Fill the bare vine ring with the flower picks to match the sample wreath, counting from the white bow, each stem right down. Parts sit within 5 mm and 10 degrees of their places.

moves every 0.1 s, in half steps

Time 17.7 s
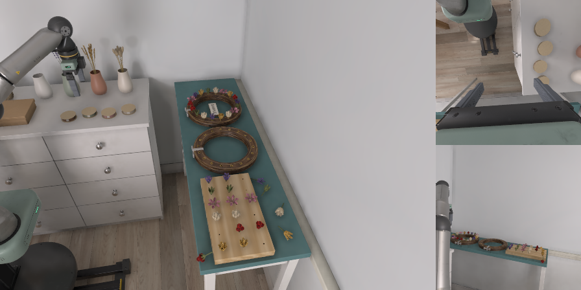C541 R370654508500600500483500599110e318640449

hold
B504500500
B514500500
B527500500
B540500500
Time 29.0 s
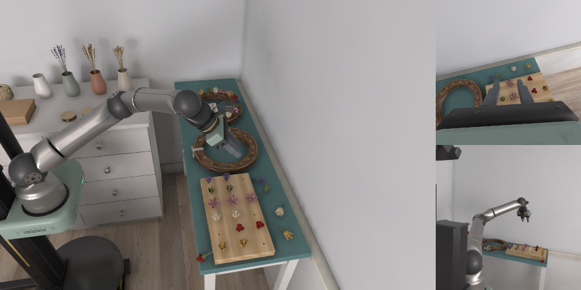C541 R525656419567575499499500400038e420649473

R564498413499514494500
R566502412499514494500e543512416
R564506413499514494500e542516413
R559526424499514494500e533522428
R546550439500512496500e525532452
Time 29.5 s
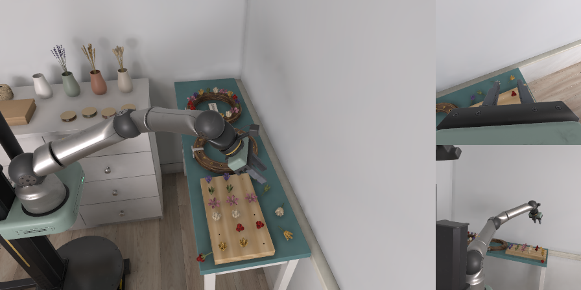C541 R541658398569572490486500401038e432652450

R530578465e518542487
R511596486499502498500e510552524
R502606499e504558540
R501608502e505556533
R500604500
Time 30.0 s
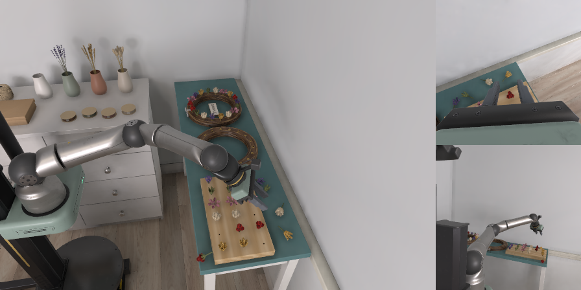C541 R545687393570571488484500401038e435666453

R499600503
R500588500
R500568500
R500544500
R500524500e501518502
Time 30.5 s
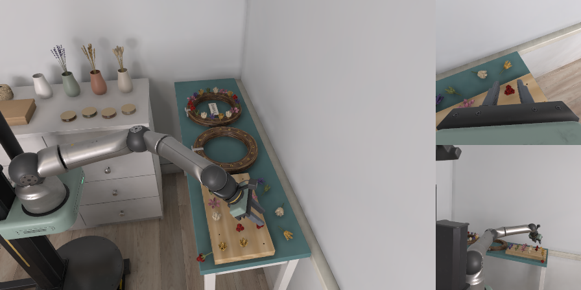C541 R545706393570571488484500401038e435676457

R499510498
hold
hold
R498520501
R498538501
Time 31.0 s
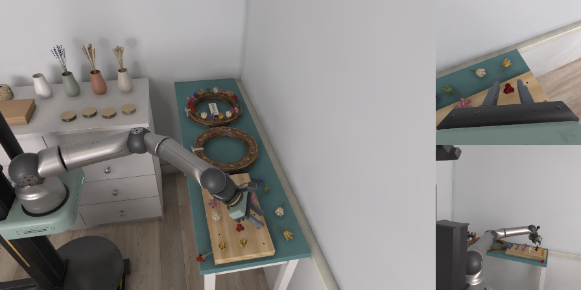C541 R544710393569571488484500401038e435678458

R501542502
R499538503
R499530503
R500516500
R499506498
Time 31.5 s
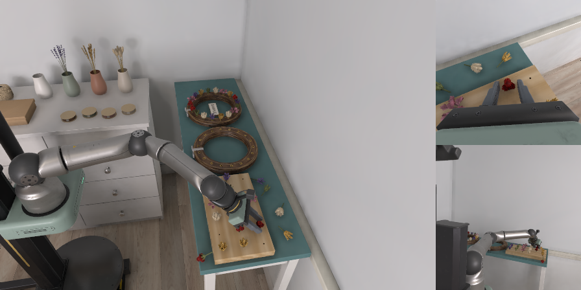C541 R545718393570571488484500401038e435683459

hold
hold
R500500500500500500497
hold
R500500500500500500497
hold
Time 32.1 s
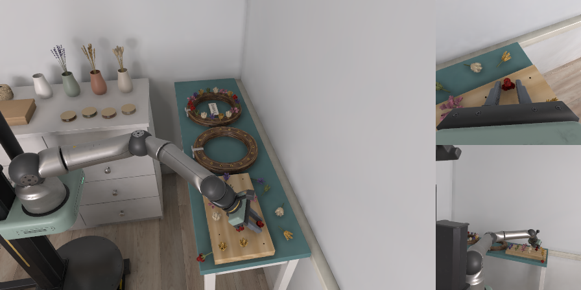C541 R544718393570571488484500401032e435683459

R500500500500500500497
hold
R500500500500500500497
hold
R500496500
R500480500
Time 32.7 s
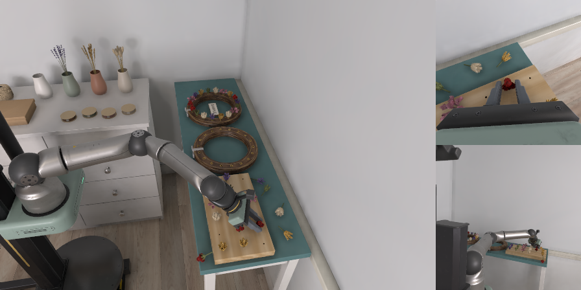C541 R544717393569571488484500401028e435682459

R500460500e501488497
R500436500
R501422506
R501426533500494500500
R501442566500490500500
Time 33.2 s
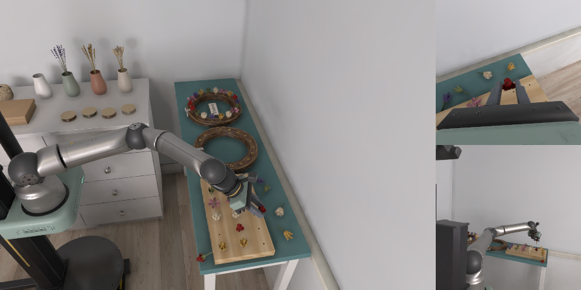C541 R545699398570571490486500401028e434674459

R504464589500488500500e478484542
R503484601500486500500e478498546
R505496605500486500500e478502546
R502498604500486500500e477502545
R503502606500486500500e477502543
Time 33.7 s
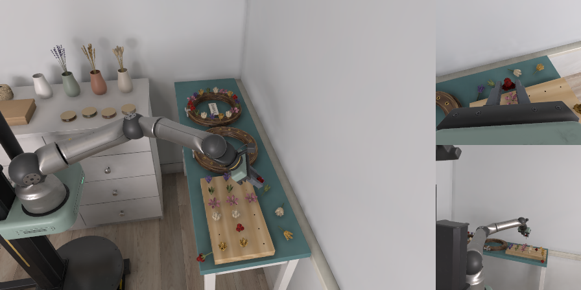C541 R545696427571571499499500400028e428672471

R503500606502486499500e476502541
R503500606502484499500e479502535
R502500604500484500500
R503502606500486500500
R503500606500486500500
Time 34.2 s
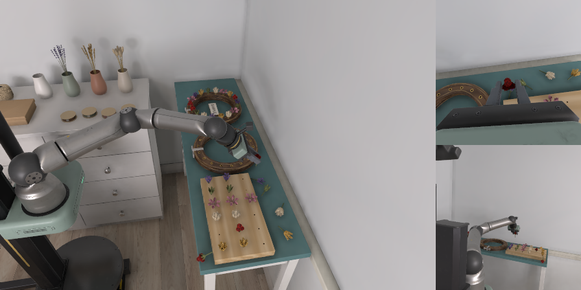C541 R546696456570571510513500401028e422672481

R503500606500486500500
R503500606500484500500e486506516
R502500604500484500500e490506512
R502500604500486500500e494504510
R503498606500486500500e496500504
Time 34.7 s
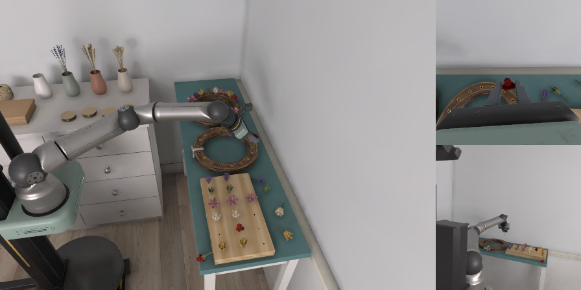C541 R547696486568571519527500404028e419673485

R504504603500486500500e504500498
R503508597502486499500e504504496
R501514589502488499500
R501522566500490500500
R502524544500492500500
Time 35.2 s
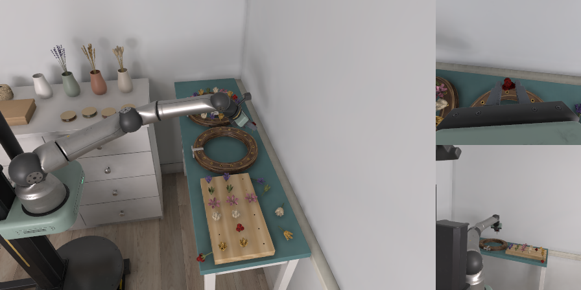C541 R548699508566571526537499407028e421674484

R501520520
R499512507
R501506502
R500504500
hold
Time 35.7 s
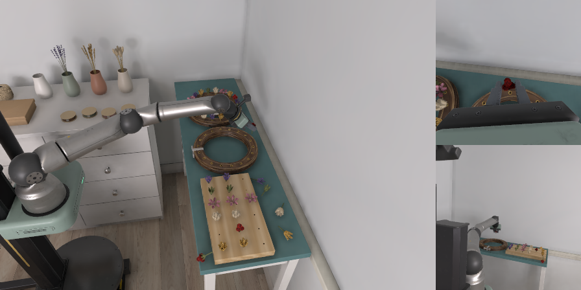C541 R548702511565571527539500408028e421676484

hold
hold
R500510500
R500522500
R500530500
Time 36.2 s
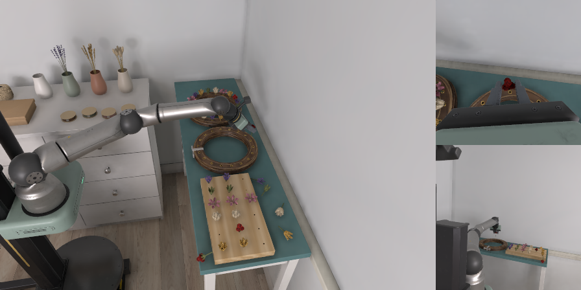C541 R548706511565571527539500408028e421677484

R500532500
R500532500
R500532500
R500530500
R500528500
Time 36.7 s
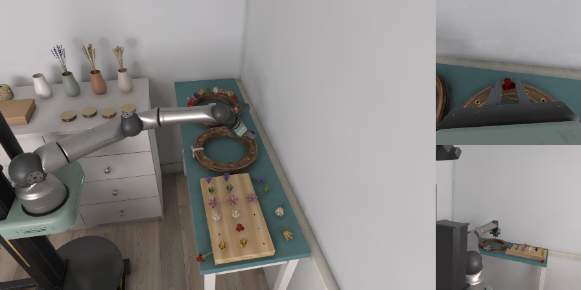C541 R548714511565571527539500408028e420682486

R500524500
R500520500
hold
R499504498
hold
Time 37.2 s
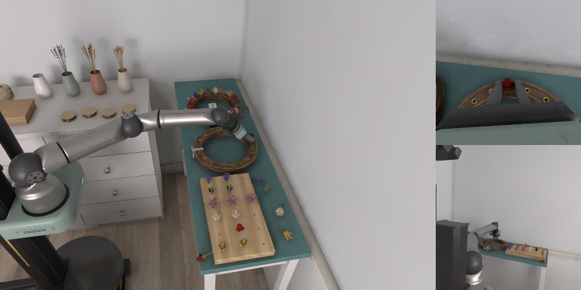C541 R548718511565571527539500408028e419684486

R500500500
R501498502500500500505
hold
hold
hold
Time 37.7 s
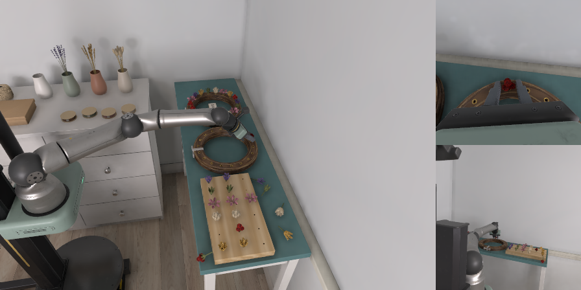C541 R548718511565571527539500408033e420683486

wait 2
R500498500
R500480500
R498458496
R491438487500502500500
R483428475500504500504e487472515
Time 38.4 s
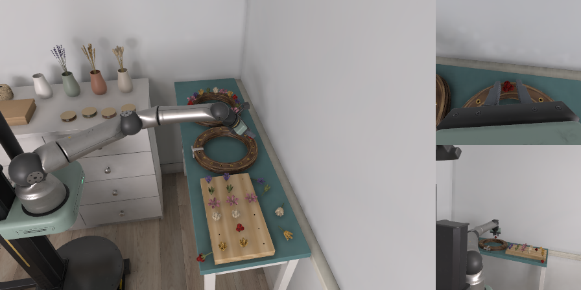C541 R547709509566571527538500408033e419679487

R464444451500506500500
R446470426500508500500
R436488416500510500500
R436498411501512502500
R435502409499512503500e460500533
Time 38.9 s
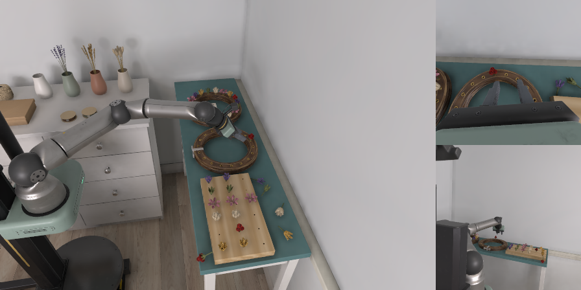C541 R534701492568570523532500405037e406675499

R435502409498510501500e467504528
R436502411498510501500
R438502410498512501500
R438504410498512501500
R438504410499512503500e487500509
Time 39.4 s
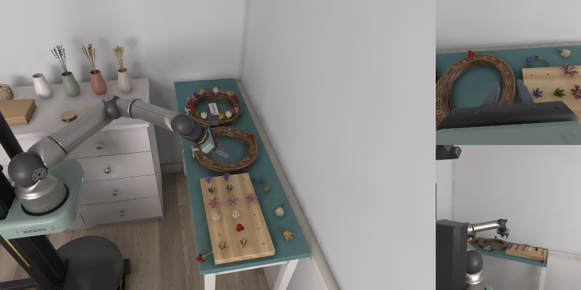C541 R515701465570570514520500402037e398674505

R437506413501510502500e495500503
R442512419500510500500e496502502
R455522435498508501500
R469530455499506503500
R486524476
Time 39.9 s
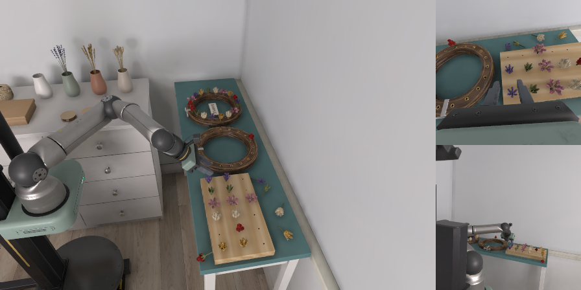C541 R501705446570571509512500401037e397675505

R496516491
R499510498
hold
hold
R500518500
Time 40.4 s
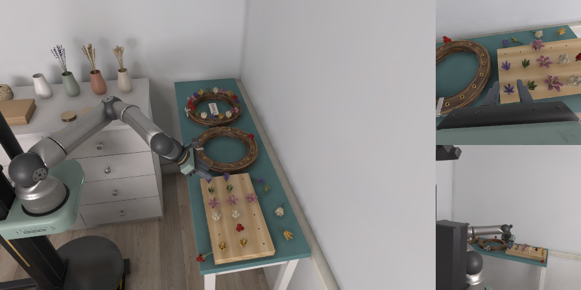C541 R500707444570571509512500401037e398676505

R500536500
R500542500e501530502
R500538500
R502530499
R500516500
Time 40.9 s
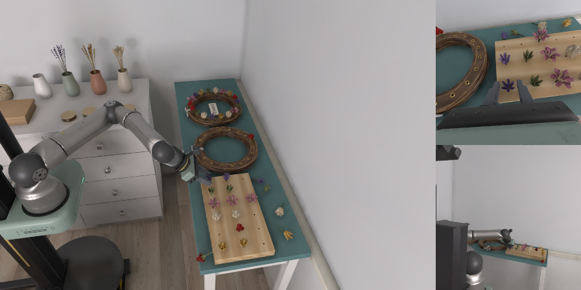C541 R500717444570571509512500401037e398682506

R499506498
R500502500
hold
R500500500500500500497
hold
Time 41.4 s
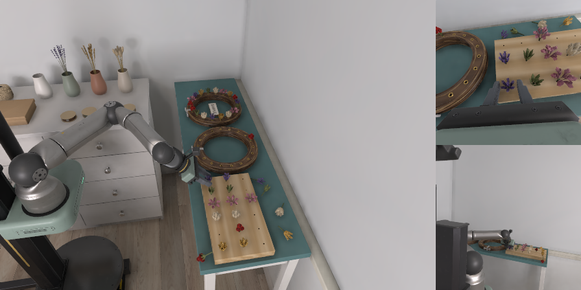C541 R500718444570571509512500401034e398682506

R500500500500500500497
hold
R500500500500500500497
hold
R500500500500500500497
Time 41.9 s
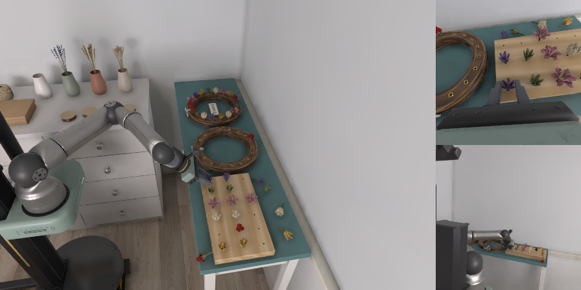C541 R500718444570571509512500401028e398682506

hold
R500496500
R500480500
R500460500500500500497
R500434500e499464498
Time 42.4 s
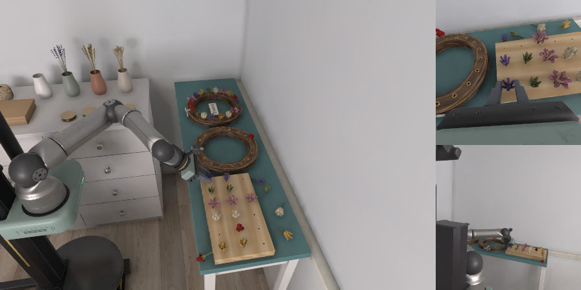C541 R500713444570571509512500401026e398679505

R504416504e502460495
R525424528500496500500e502464495
R550444556500492500500e505476493
R565468573500492500500e511488490
R569488577500492500500e512502492
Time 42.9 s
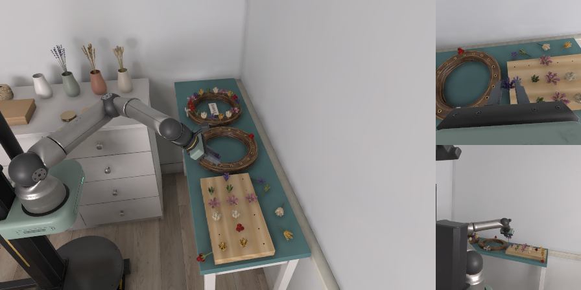C541 R510696455569571512516500401026e399671503

R570498579499490498500e517508489
R571500581499490498500e523506484
R572500583502490499500e528506480
R571500581502490499500
R571502581502490499500
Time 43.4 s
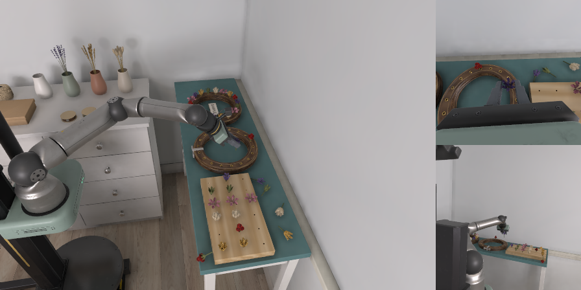C541 R530696477568571518525500403026e407673498

R571504581502490499500
R569508577499490498500
R564514571499492498500
R550522556502494499500
R534528537502494499500
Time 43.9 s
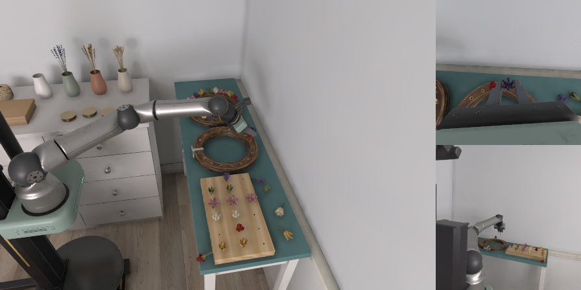C541 R547699497566571522532499405026e419674485

R519522520
R506516508
R501508502
hold
hold
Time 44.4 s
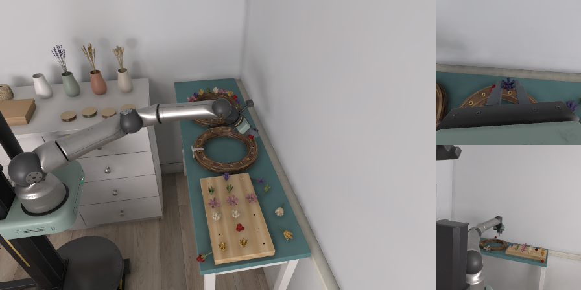C541 R550702500566571524534500406026e421675483

hold
hold
R500512500
R500522500e497516504
R502530499e501524502
R502532499
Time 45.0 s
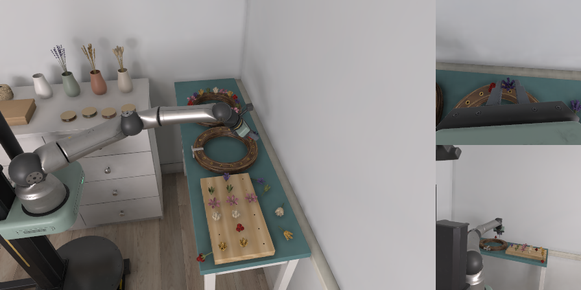C541 R550708500566571524534500406026e421678483

R500532500
R498530501
R500530500
R500528500
R500526500
